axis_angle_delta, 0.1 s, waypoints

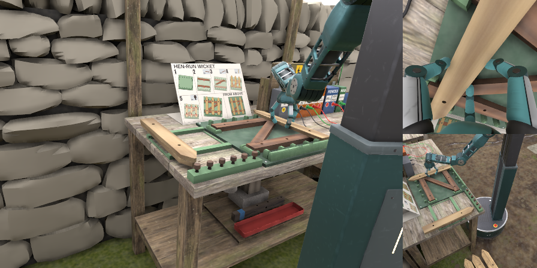R 581 -97 39, 0 -1 -100, -41 91 -1, 71, tips 0 -49 152, 35 20 152, -36 21 152. Base. Camera -528 431 388, 93 -13 -35, -11 -99 6

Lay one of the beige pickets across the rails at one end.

position: 0.0 0.0 -0.2; rotation: 1.00 -0.03 0.05 0.7; gripper: 5.6; thumb: 0.0 1.4 -0.2; index: -0.6 -0.7 -0.2; middle: 0.5 -0.6 -0.1
base: 0.0 0.0 0.0
